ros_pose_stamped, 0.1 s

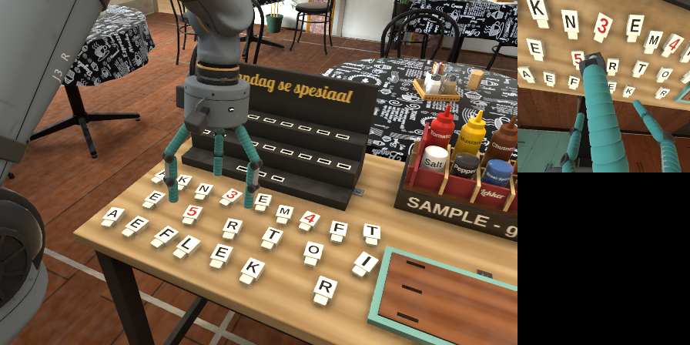R 574 35 105, -18 1 -98, 81 -57 -15, 128. Base. Camera 153 -252 511, 74 35 -58, 43 -90 1
pose: {position: {x: 0.5738, y: 0.0354, z: 0.1049}, orientation: {x: -0.884, y: -0.460, z: 0.078, w: 0.044}}
gripper: {position: 0.1280}
base: {forward: 0.0000, left: 0.0000, turn_left: 0.000}

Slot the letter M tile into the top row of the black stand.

pose: {position: {x: 0.5738, y: 0.0354, z: 0.0875}, orientation: {x: -0.884, y: -0.460, z: 0.078, w: 0.044}}
